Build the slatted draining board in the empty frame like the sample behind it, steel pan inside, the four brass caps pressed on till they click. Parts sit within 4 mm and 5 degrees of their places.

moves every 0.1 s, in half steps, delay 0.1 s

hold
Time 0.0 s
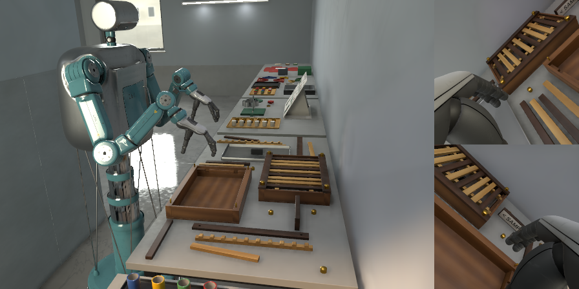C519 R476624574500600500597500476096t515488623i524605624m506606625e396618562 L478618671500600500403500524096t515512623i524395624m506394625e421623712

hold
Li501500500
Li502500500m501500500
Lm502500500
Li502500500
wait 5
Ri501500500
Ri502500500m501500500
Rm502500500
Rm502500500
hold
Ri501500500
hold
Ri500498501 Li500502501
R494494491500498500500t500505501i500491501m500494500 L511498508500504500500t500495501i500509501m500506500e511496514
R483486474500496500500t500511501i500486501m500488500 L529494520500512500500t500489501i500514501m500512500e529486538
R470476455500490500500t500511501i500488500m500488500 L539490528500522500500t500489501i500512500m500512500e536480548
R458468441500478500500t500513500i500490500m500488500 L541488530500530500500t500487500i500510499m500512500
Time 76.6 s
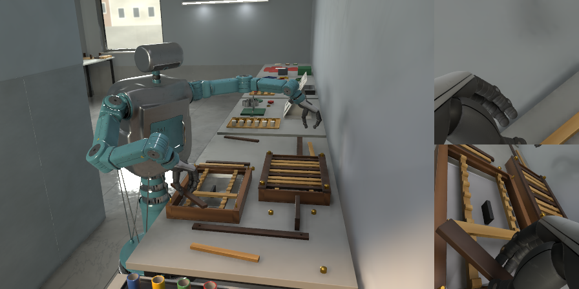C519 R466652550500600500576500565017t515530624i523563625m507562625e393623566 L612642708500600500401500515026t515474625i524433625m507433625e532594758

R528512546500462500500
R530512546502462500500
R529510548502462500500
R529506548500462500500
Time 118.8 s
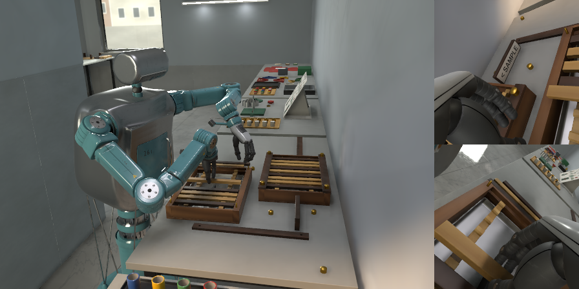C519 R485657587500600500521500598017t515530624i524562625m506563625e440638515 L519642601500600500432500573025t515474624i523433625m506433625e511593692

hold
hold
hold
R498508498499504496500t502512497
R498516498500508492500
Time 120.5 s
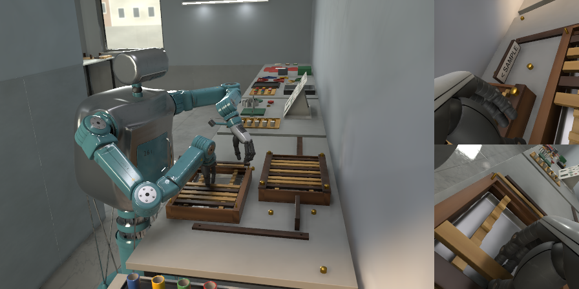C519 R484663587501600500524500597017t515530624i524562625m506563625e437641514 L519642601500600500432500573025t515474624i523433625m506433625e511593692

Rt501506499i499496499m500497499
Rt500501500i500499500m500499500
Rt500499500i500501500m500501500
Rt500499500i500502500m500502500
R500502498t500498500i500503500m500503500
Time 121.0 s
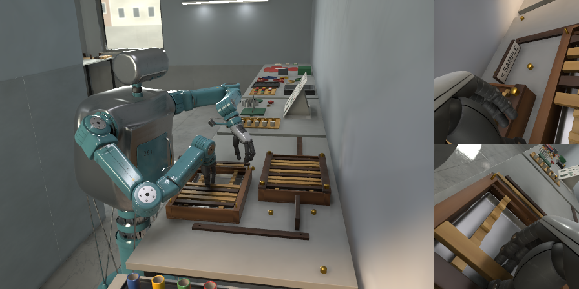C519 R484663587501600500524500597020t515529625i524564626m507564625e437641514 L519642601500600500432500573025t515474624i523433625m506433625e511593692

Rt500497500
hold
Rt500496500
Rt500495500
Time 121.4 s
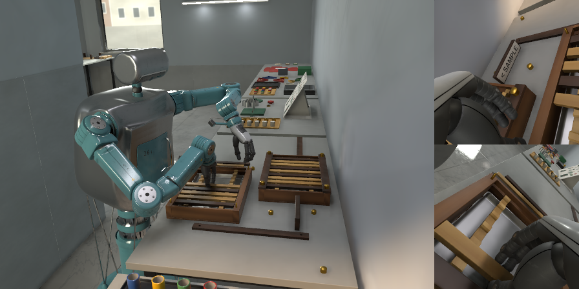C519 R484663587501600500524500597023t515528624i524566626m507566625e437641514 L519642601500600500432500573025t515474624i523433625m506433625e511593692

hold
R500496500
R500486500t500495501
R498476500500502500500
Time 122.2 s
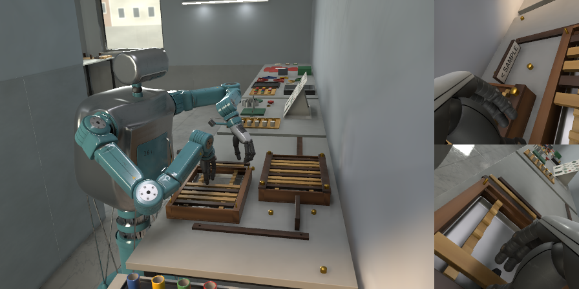C519 R484655587501600500533500594028t515524625i524566626m507566625e439639514 L519642601500600500432500573025t515474624i523433625m506433625e511593692

R493470503502526502500
R494476501500518500500t500501500
R496488501500508500500
hold
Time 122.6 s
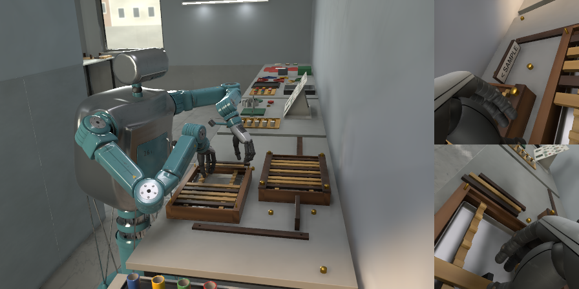C519 R482650588500600500547500588025t515526625i524567626m507566625e439638513 L519642601500600500432500573025t515474624i523433625m506433625e511593692

hold
hold
Re505478483
Re509454465
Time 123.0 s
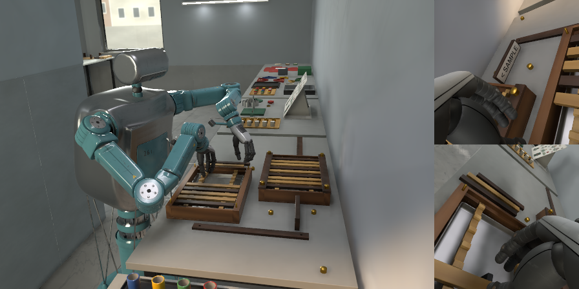C519 R482650588500600500548500588025t515526625i524567626m507566625e440636512 L519642601500600500432500573025t515474624i523433625m506433625e511593692

Re510444461
Re509442465
Re508448471
hold
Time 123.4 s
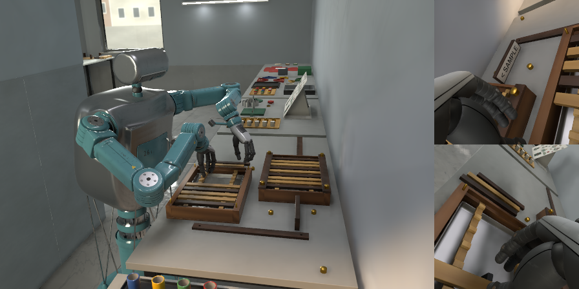C519 R482650588500600500548500588025t515526625i524567626m507566625e442624505 L519642601500600500432500573025t515474624i523433625m506433625e511593692

hold
hold
B500502501
B499509506
B497521514
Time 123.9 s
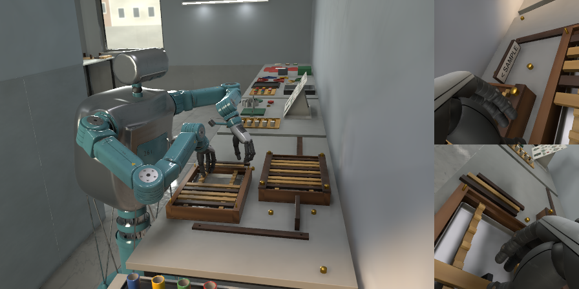C519 R483650589500600501547500588025t515526625i524567626m507566625e443624506 L519642603500600500432500573025t515474624i523433625m506433625e511593695

B496534522
B495545529
B493553534
B492558537
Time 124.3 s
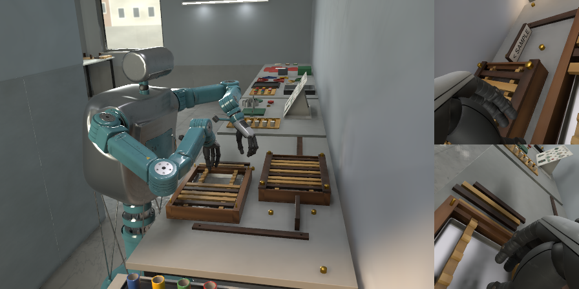C519 R490650611500600500541500591025t515526625i524567626m507566625e458624528 L525642627500600500426500568025t515474624i523433625m506433625e510593722

B492560538
B492558537
B493553535
B494546531
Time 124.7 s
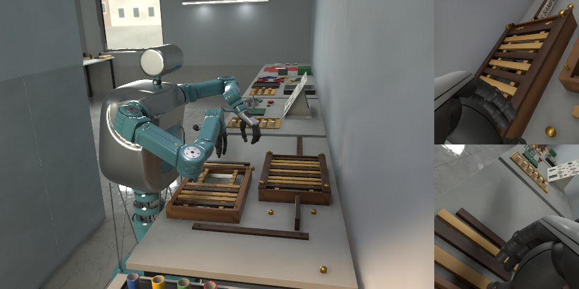C519 R498650647500600500530500596025t515526625i524567626m507566625e476624561 L531642668500600500419500559025t515474624i523433625m506433625e505593760

B496537524
B497526516
R501500496 B498512508
hold
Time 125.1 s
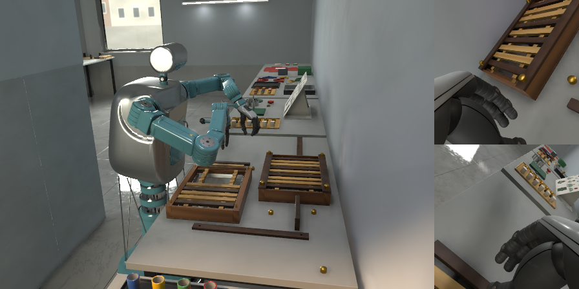C519 R500650669500600500523500597025t515526625i524567626m507566625e483624577 L533643691500600500415500553025t515474624i523433625m506433625e501593777

hold
hold
hold
hold
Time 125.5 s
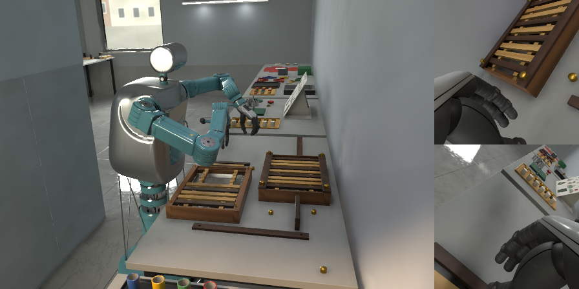C519 R500650668500600500523500597025t515526625i524567626m507566625e483624577 L532642690500600500415500553025t515474624i523433625m506433625e501593776

hold
R504516509t500498500i500502500m500503500
R511532518i500503500
R517548528m500503500
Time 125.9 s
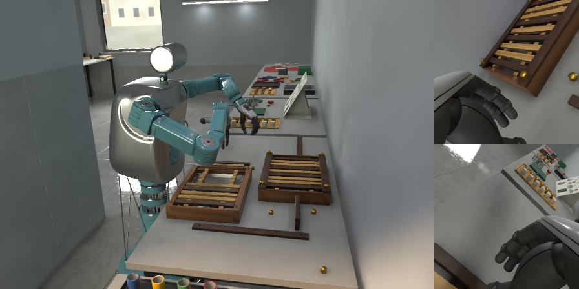C519 R501653670500600500523500597028t515525625i524568626m507568625e483625578 L532642691500600500415500553025t515474624i523433625m506433625e501593776

R520560532500498500500
R519562530
R514556523
R508542512
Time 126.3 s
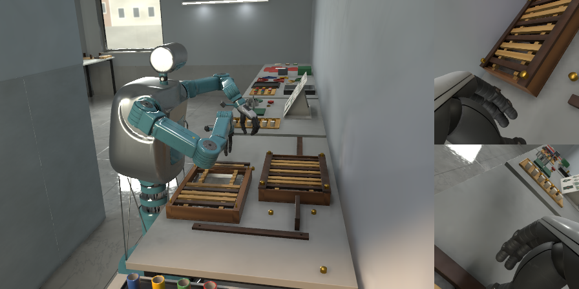C519 R505664675499600500522500598030t515524625i524570626m507570625e482631584 L532642691500600500415500553025t515474624i523433625m506433625e501593777

R503530505500500498500
R500520500
R500516500
R501508506
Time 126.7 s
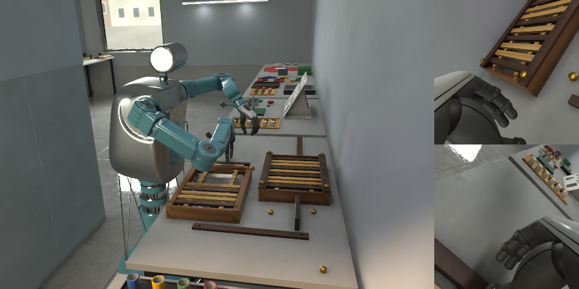C519 R506670676500600500522500598031t515524625i524570626m507570625e481633585 L532642690500600500415500553025t515474624i523433625m506433625e501593777

R502508513
R505508515
R503506515t500503499
R495498503t500504499
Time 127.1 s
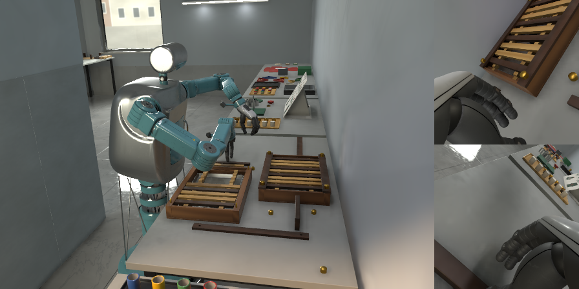C519 R506670679500600499522500598034t515521625i524570626m507570625e482633588 L532642690500600500415500553025t515474624i523433625m506433625e501593777

R486488489t500505499
R478486477t500502500
R474492477
R485498485t500499501
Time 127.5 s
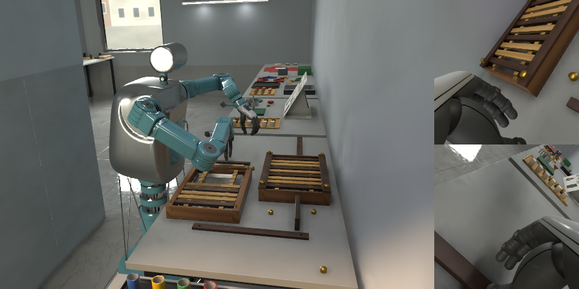C519 R503668676500600500522500598030t515525624i524570626m507570625e481633583 L532642691500600500415500553025t515474624i523433625m506433625e501593777

R495500495t500499500
hold
hold
R500512498500502500500
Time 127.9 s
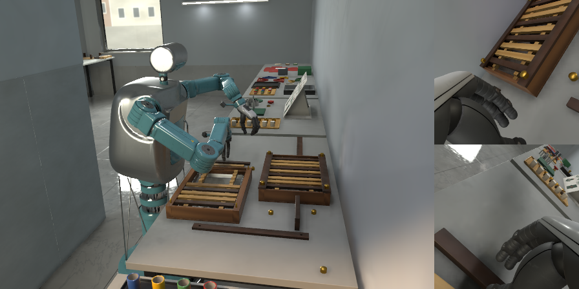C519 R501668675500600500522500597031t515524624i524570626m507570625e480633583 L532642691500600500415500553025t515474624i523433625m506433625e501593777

R499522496500504500500
R499524496500504500500
R500518500
R500510500
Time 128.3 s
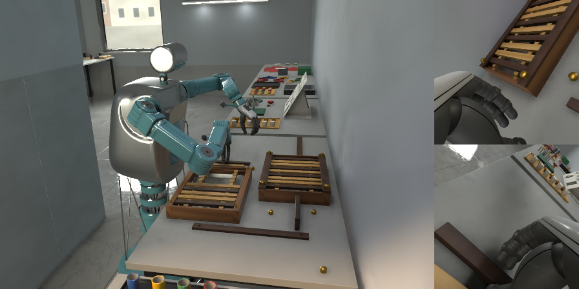C519 R501673674500600500524500597031t515524624i524570626m507570625e479636582 L532642691500600500415500553025t515474624i523433625m506433625e501593777

hold
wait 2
Rt500503500i499496500m500497500
Rt500505500i499493500m500495500
Rm500495500
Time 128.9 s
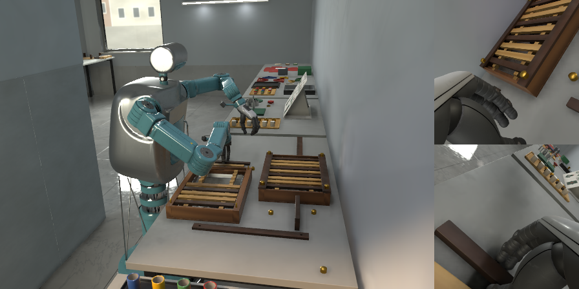C519 R501673674500600500524500597028t515525624i524568626m507568626e478636582 L532642691500600500415500553025t515474624i523433625m506433625e501593777

Rt500504500i500493500m500494500
Rt500504500i500493500m500494500
Rt500499500i500498499m500494500
R500502500t500503499i500496499m500499499
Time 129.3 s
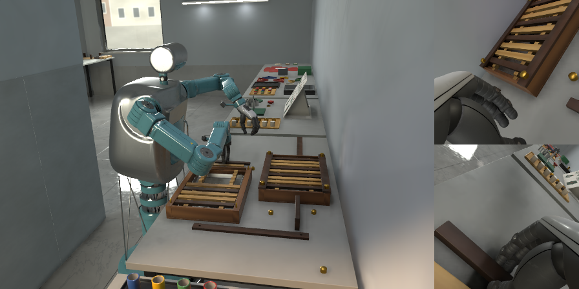C519 R501673674500600500524500597019t515528625i524561627m507562626e478636582 L532642691500600500415500553025t515474624i523433625m506433625e501593777

Rt501509498i499495498m500498498
Rt501515496i499493498m499497497
Rt501515496m499495498
R500500500i499492498m499494498
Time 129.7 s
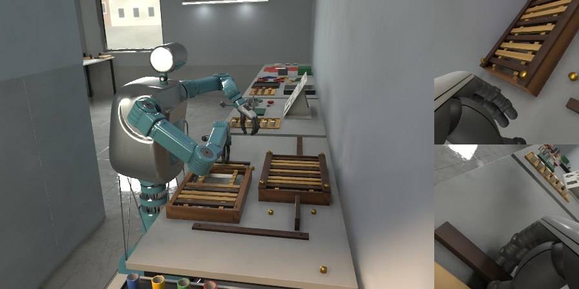C519 R501673674500600500524500597018t515529624i524561626m506562625e478636582 L532642691500600500415500553025t515474624i523433625m506433625e501593777

R500496500
R500492500
R500484500t502514496
R500476500
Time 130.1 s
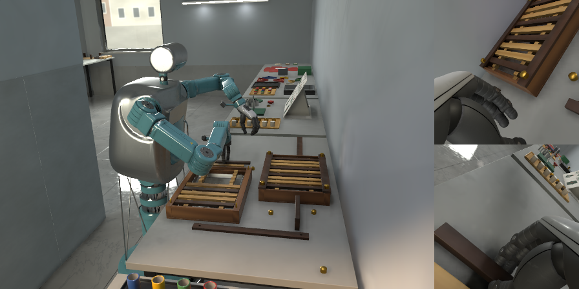C519 R501672674500600500524500597017t515529624i524560626m506562625e479635582 L532642691500600500415500553025t515474624i523433625m506433625e501593777

R502470500
R502468500
R500480500
hold
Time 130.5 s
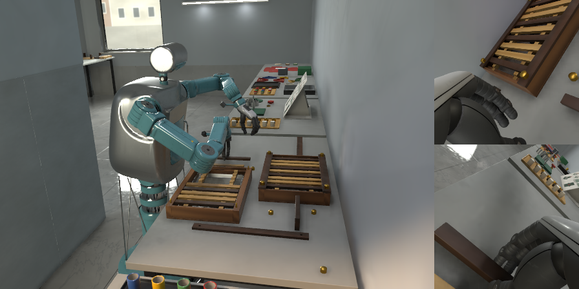C519 R501666674500600500524500597017t515529624i524561626m506562625e481633582 L532642691500600500415500553025t515474624i523433625m506433625e501593777

hold
hold
R495492483
R491484462
R489478439
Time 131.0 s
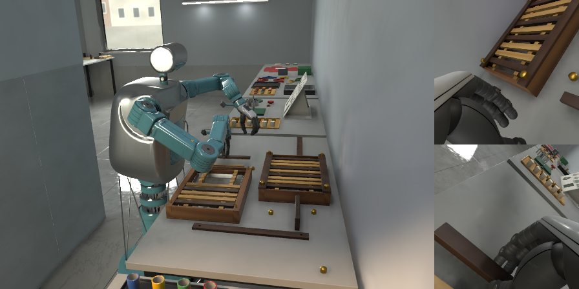C519 R501664672500600500524500597017t515529624i524561626m506562625e479632579 L532642691500600500415500553025t515474624i523433625m506433625e501593777

R486474424
R484470415500498502500
R481470409e458466421
R481470407
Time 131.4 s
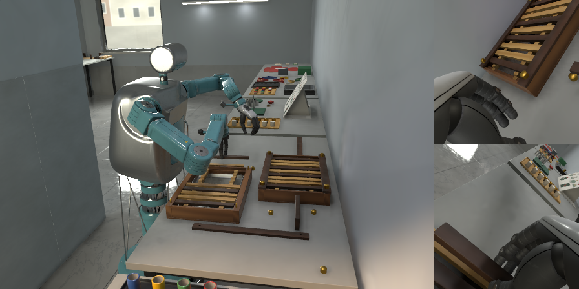C519 R498659655500600500524500597017t515529624i524561626m506562625e472627562 L532642691500600500415500553025t515474624i523433625m506433625e501593777

R481472407500498500500
R482476405
R482480405498498502500
R482488405498496502500
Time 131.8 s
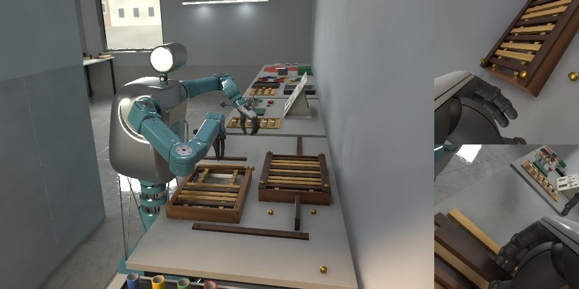C519 R493652632500600500523500597017t515529624i524561626m506562625e457620546 L532642690500600500415500553025t515474624i523433625m506433625e501593777

R482496403t503513497i498491497m500494498
R480504402
R480510404500498500500
R483514411
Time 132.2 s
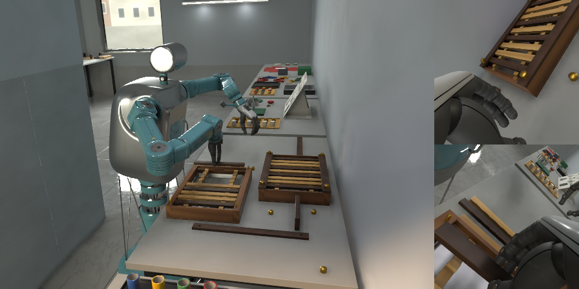C519 R489652614500600500521500598017t515528624i524560626m506561625e438613536 L532642690500600500415500553025t515474624i523433625m506433625e501593777

R485518420
R489518439
R492516458
R496510479
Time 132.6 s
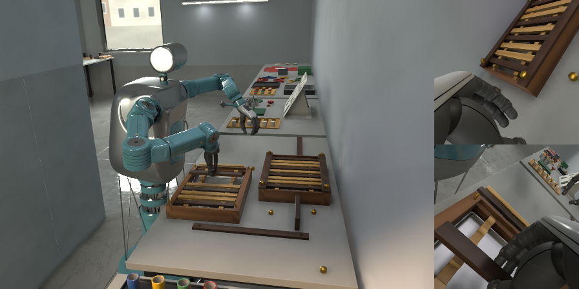C519 R486656598500600500520500598017t516528624i524560626m506561625e426608533 L532642691500600500415500553025t515474624i523433625m506433625e501593777

hold
R500500500t502515496m500495498
hold
R500500500
R502508498496498497500
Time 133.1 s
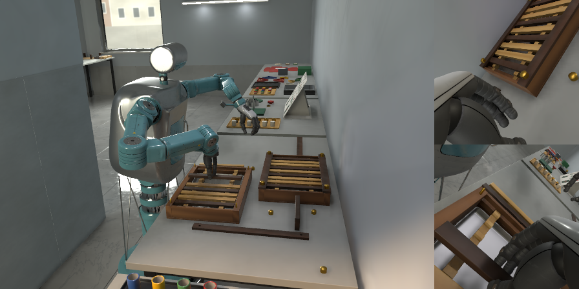C519 R486657597500600500520500598017t516529624i524560626m507561625e425608533 L532642691500600500415500553025t515474624i523433625m506433625e501593777

R503516496495498493500
R501516496496500491500
R498512500498500491500
R496508501
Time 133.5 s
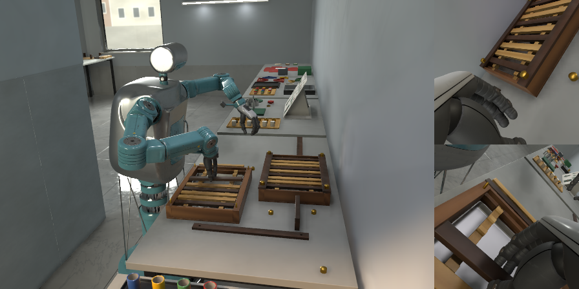C519 R487660596506600497520502598017t516529624i524560626m507561625e424608533 L532642690500600500415500553025t515474624i523433625m506433625e501593777

R494506501
R496506499501500504500
R500508500502500509500
R504510501502500511500
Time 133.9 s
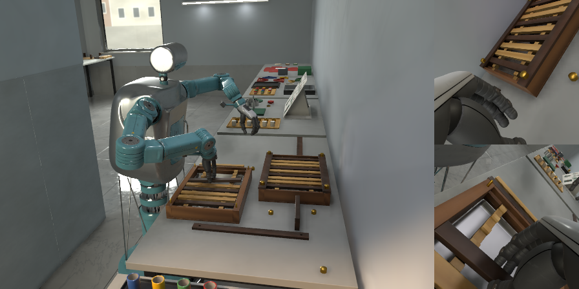C519 R486661596504600498520501598017t516529624i524560626m507561625e424608533 L532642691500600500415500553025t515474624i523433625m506433625e501593777

R504508501500500508500
hold
R500502500
hold
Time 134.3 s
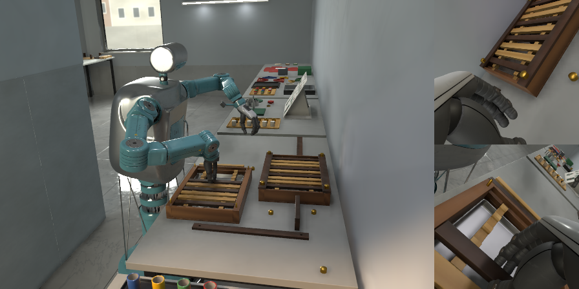C519 R486663596500600498519502598017t516529624i524560626m507561625e426610533 L532642691500600500415500553025t515474624i523433625m506433625e501593777

hold
Rt501511497i499494498m500497499
Rt500504499i500498499m500499499
Rt500499500i500501500m500501500
Rt500499500i500501500m500501500
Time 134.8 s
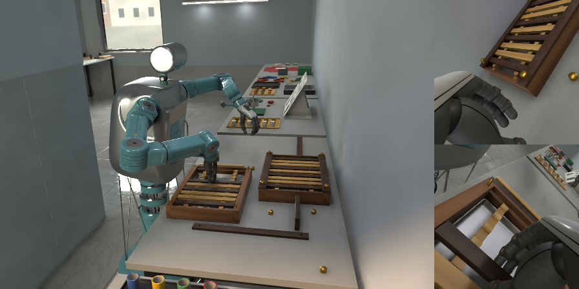C519 R486663596500600498520502598020t515527625i524562626m507562625e426610533 L532642691500600500415500553025t515474624i523433625m506433625e501593777

Rt500498500i500502500m500502500
Rt500498500i500502500m500503500
Rt500496500i500503500m500503500
hold
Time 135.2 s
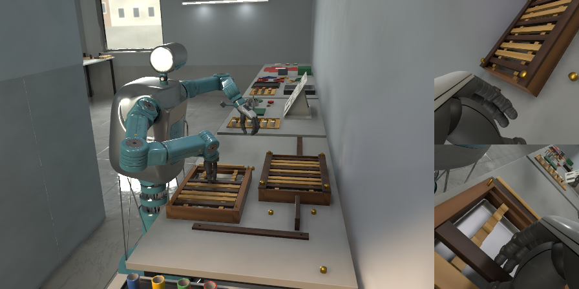C519 R486663597500600498520502598023t515526624i524564626m507565625e426610533 L532642691500600500415500553025t515474624i523433625m506433625e501593777

Rt500495500
hold
R500498498t500495500
R500486498
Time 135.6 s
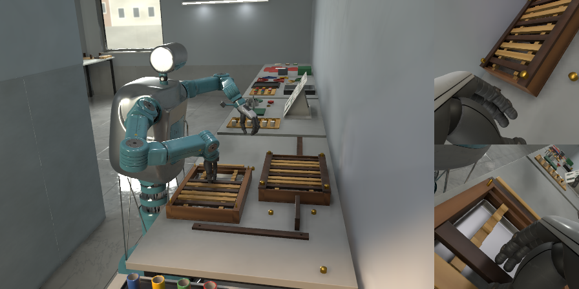C519 R486662597500600498519502598026t516525624i524566626m507566625e426610533 L532642691500600500415500553025t515474624i523433625m506433625e501593777

R500474500t500495501
R501460516
R505456540t500501501i500502500m500501500
R509472571t500505500e557516511
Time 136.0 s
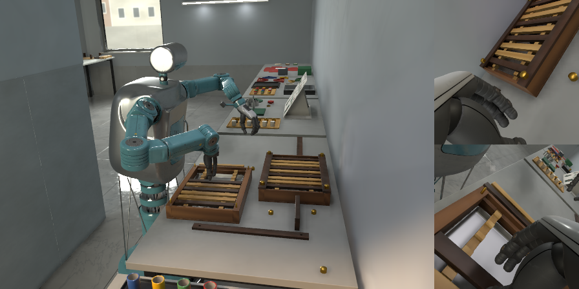C519 R486655600500600498520502598030t515521625i524566626m507566625e429609534 L532642690500600500415500553025t515474624i523433625m506433625e501593777

R510494596t500506500
R512506608502502500500
R511510610
R511512610i500499500
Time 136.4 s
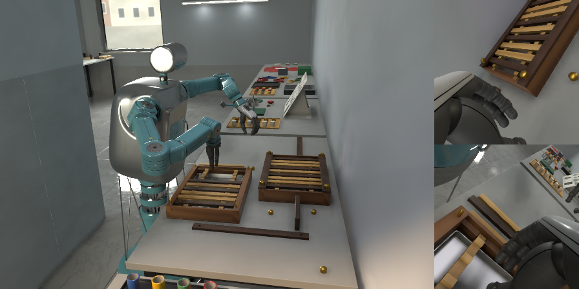C519 R489655625499600499520502598026t515527625i524567626m507567626e447618541 L532642690500600500415500553025t515474624i523433625m506433625e501593776

R511514610i500499500
R511516610i500499500
R512518608502500498500i500500499
R510520604
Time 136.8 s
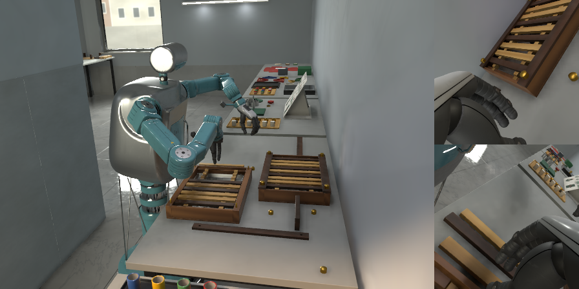C519 R492659649499600499520501598025t515526625i524566626m507567626e466627557 L532642691500600500415500553025t515474624i523433625m506433625e501593776

R510520596
R508516577
R506512554
R503508529
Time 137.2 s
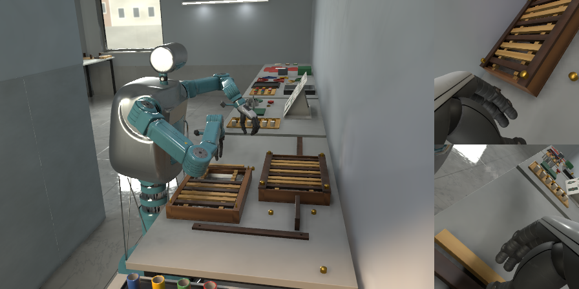C519 R493662664500600499520501598025t515526625i524567625m507567626e475632571 L532642691500600500415500553025t515474624i523433625m506433625e501593776

hold
hold
hold
hold
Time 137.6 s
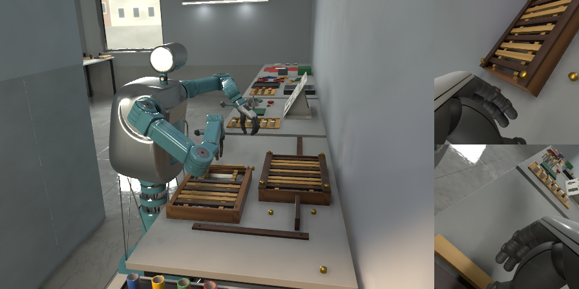C519 R493663664500600499520501598025t515526625i524567625m507567626e476632572 L532642691500600500415500553025t515474624i523433625m506433625e501593777

hold
R500500498
hold
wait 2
R510506510t500497499i500503500m500503499e507496507
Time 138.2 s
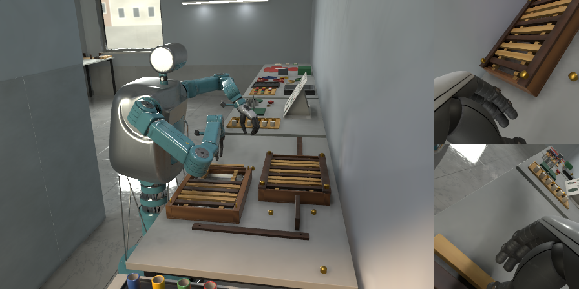C519 R493663664500600500520500598025t515526625i524567625m507567625e476632572 L532642691500600500415500553025t515474624i523433625m506433625e501593777

R519514520502500500500m500503499e511500516
R522522525t500498500m500503500
R518528522
R510526512
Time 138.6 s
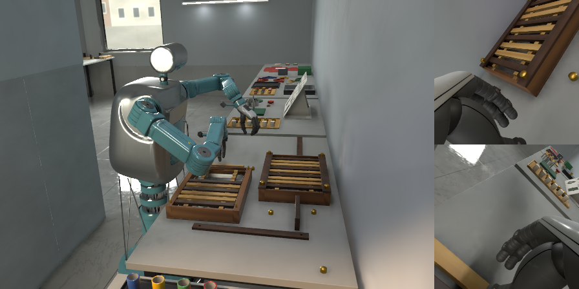C519 R497667668499600500520500598031t515524624i524570625m507570625e477633576 L532642691500600500415500553025t515474624i523433625m506433625e501593777

R503522505
R502516500
R500512502
R502508511
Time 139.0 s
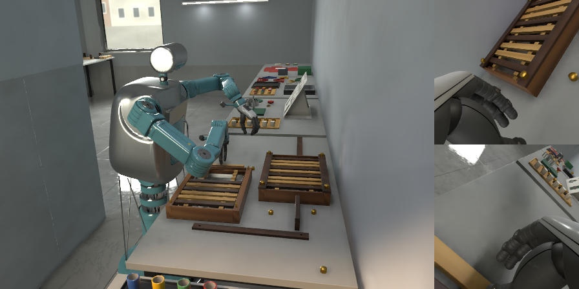C519 R498670669500600500520500598032t515523625i524570625m507570625e477635577 L532642690500600500415500553025t515474624i523433625m506433625e501593777

R502508519
R504508523
R504506521
R497498506t500504499
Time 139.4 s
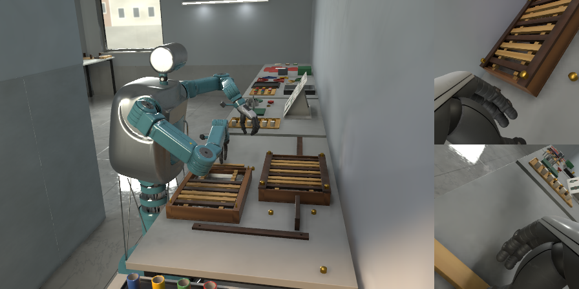C519 R498670674499600500520500598034t515521625i524570625m507570625e479635581 L532642691500600500415500553025t515474624i523433625m506433625e501593777

R488488489t500505499
R479488480t500503499
R474492477t499500500
R483498484t500499500
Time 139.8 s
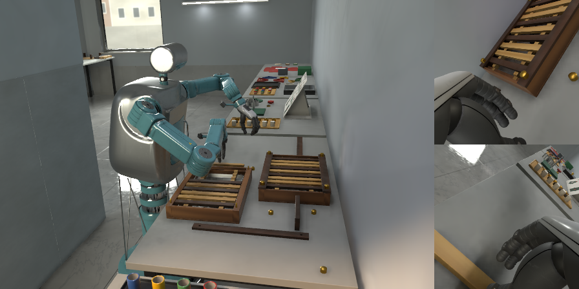C519 R494668670500600500520500598030t515525624i524570625m507570625e477635577 L532642691500600500415500553025t515474624i523433625m506433625e501593777

hold
R500500500
R500500500
R500502498
R499512496500502500500
